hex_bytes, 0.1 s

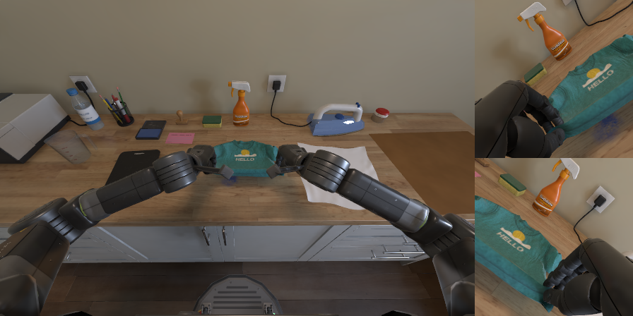R 139 455 365, -9 97 21, -11 -22 97, 0, tips 13 41 125, 20 53 126, 3 52 126, -13 47 122, -28 49 109. L -86 455 363, 8 97 21, -11 22 -97, 0, tips 17 -43 122, 21 -57 125, 4 -56 124, -12 -53 122, -28 -54 109. Base. Head 0 48. Camera 1480, 0 74 67, 100 0 0

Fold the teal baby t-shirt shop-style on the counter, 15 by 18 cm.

80877484E8447F0818FFF80080080080080080080080080080080080080080080081088D8407AB7F77F9FFF800800800800800800800800800800800800800800800800800800800800
